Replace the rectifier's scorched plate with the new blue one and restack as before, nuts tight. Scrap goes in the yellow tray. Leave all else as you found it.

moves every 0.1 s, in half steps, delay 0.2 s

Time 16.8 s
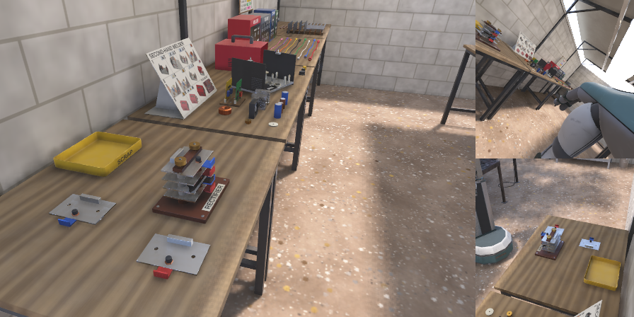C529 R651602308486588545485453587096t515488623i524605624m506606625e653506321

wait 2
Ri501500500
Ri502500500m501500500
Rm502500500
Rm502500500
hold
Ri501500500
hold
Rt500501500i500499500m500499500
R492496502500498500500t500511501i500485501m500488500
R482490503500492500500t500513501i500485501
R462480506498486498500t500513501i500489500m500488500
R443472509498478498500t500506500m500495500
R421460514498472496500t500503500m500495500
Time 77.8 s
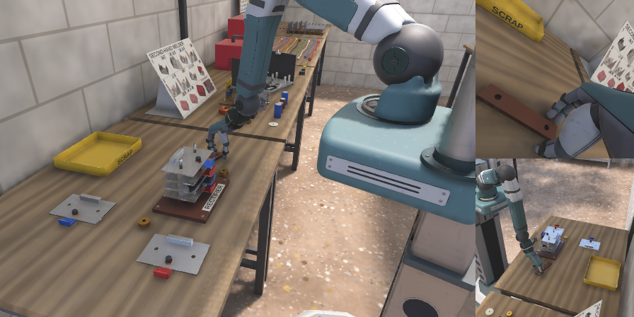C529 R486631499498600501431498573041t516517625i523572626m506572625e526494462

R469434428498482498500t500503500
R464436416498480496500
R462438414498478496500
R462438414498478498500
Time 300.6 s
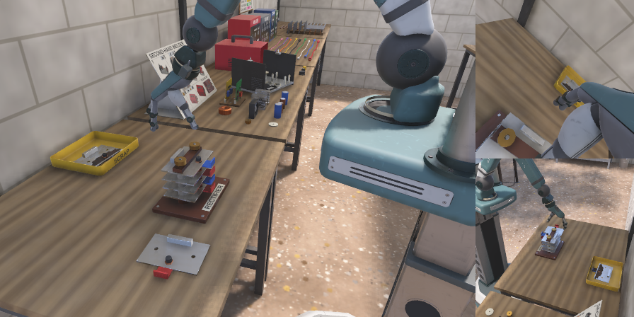C529 R463581443516599494407517533096t515488623i524604625m507607626e536459421

R557446527500512498500
R539462520500508498500
R523478513500504498500
hold
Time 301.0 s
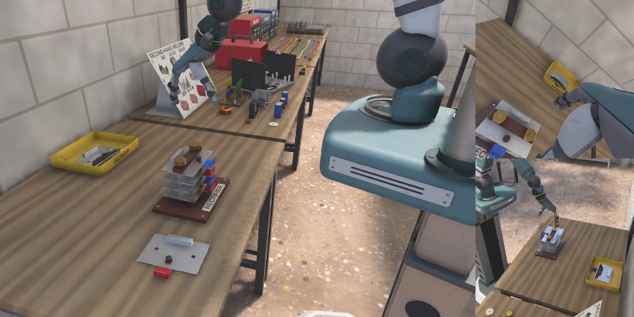C529 R475567448515599493410517541096t515488623i524604625m507607626e552451418

hold
R500500502
R500500502
hold
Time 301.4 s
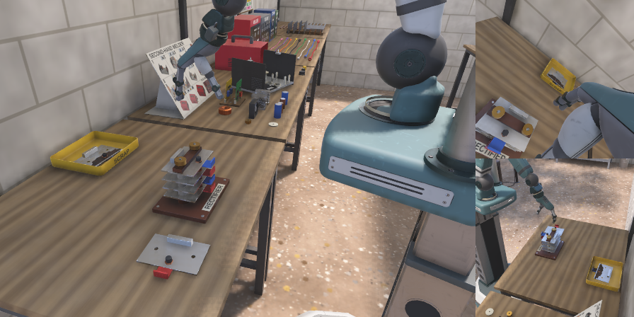C529 R477565449516598493411517542096t515488623i524604625m507607626e556450417

hold
hold
hold
hold
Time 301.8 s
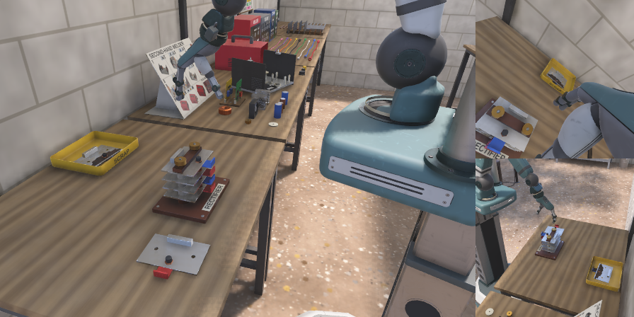C529 R477565450516598493411517542096t515488623i524604625m507607626e556450417

hold
hold
hold
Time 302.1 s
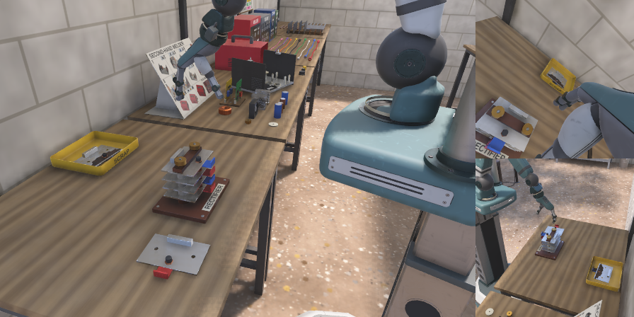C529 R477565450516598493411517542096t515488623i524604625m507607626e556450417

hold
hold
hold
hold
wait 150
done
